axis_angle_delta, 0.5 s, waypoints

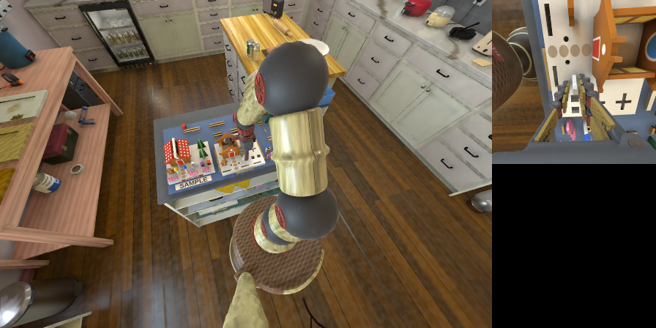R 415 -153 71, 0 0 -100, 94 -35 0, 18. Base. Camera 28 149 836, 39 -31 -87, -62 -79 0

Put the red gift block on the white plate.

position: 1.2 0.5 7.5; rotation: -0.03 -0.08 -1.00 1.5
base: 0.0 0.0 0.0
